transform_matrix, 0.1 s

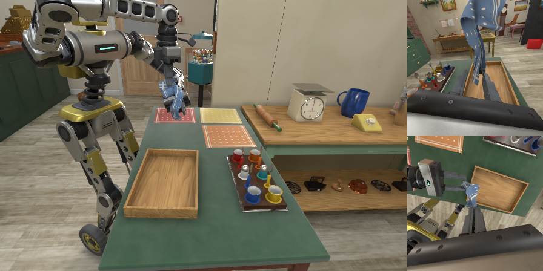R 450 -47 341, 0 0 -100, 84 -54 0, 2. L 449 17 197, 58 -79 -17, -79 -51 -33, 34. Base. Camera 909 -700 543, -38 80 -46, 89 45 4
right matrix: 0.543 0.840 0.003 0.450 0.840 -0.543 -0.003 -0.047 -0.001 0.004 -1.000 0.341; gripper: 0.002
left matrix: -0.179 -0.793 0.582 0.449 -0.330 -0.509 -0.795 0.017 0.927 -0.334 -0.170 0.197; gripper: 0.034
base: 0.000 0.000 0.000

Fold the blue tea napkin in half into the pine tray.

right matrix: 0.543 0.839 0.003 0.450 0.839 -0.543 -0.002 -0.047 0.000 0.004 -1.000 0.341; gripper: 0.000
left matrix: -0.179 -0.793 0.582 0.448 -0.329 -0.509 -0.795 0.018 0.927 -0.334 -0.170 0.197; gripper: 0.022
